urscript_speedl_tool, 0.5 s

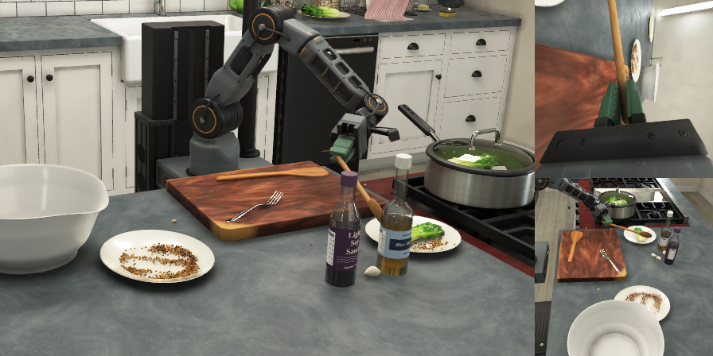R 196 578 1831, -44 35 -83, -15 -94 -32, 11. Camera 1638, 2 33 94, 100 -5 0

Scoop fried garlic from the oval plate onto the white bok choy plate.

speedl(in_tool([-0.122, 0.083, 0.124, -0.01, -0.56, 0.04]), a=5)
rq_move(255)
